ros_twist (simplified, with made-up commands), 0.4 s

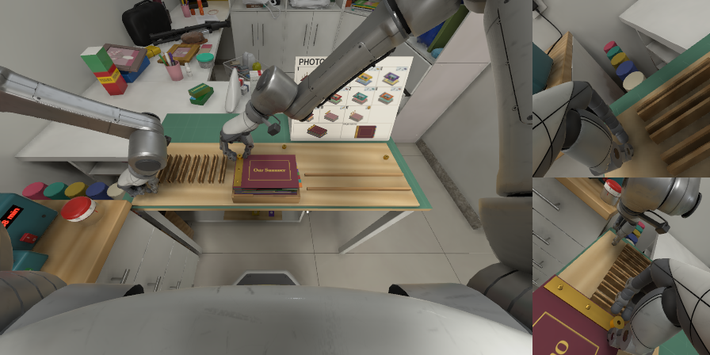R 509 86 114, 1 -1 -100, -2 100 -1, 18, tips 16 34 134, 25 68 135, 6 68 135, -11 44 66. L 431 385 23, 0 0 -100, 0 -100 0, 0, tips 17 -42 133, 18 -61 134, 7 -47 79, -11 -44 69. Base. Head 0 55. Camera 126 0 537, 57 0 -82, 0 -100 0

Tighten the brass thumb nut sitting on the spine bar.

right_twist: {linear: {x: 0.002, y: 0.000, z: 0.000}, angular: {x: -0.01, y: 0.01, z: 2.22}}
right_gripper: {position: 0.020}
right_thumb: {thumb_x: 0.000, thumb_y: 0.000, thumb_z: 0.000}
right_index: {index_x: 0.000, index_y: 0.000, index_z: 0.000}
right_middle: {middle_x: 0.002, middle_y: 0.001, middle_z: 0.000}
right_ring: {ring_x: 0.000, ring_y: 0.001, ring_z: 0.007}
left_twist: {linear: {x: 0.000, y: 0.000, z: 0.000}, angular: {x: 0.00, y: 0.00, z: 0.00}}
left_gripper: {position: 0.003}
left_thumb: {thumb_x: 0.000, thumb_y: 0.000, thumb_z: 0.000}
left_index: {index_x: 0.000, index_y: 0.000, index_z: 0.000}
left_middle: {middle_x: 0.000, middle_y: 0.000, middle_z: 0.000}
left_ring: {ring_x: 0.000, ring_y: 0.000, ring_z: 0.000}
cmd_vel: {linear: {x: 0.000, y: 0.000}, angular: {z: 0.000}}
head: {pan: 0.00, tilt: 0.00}
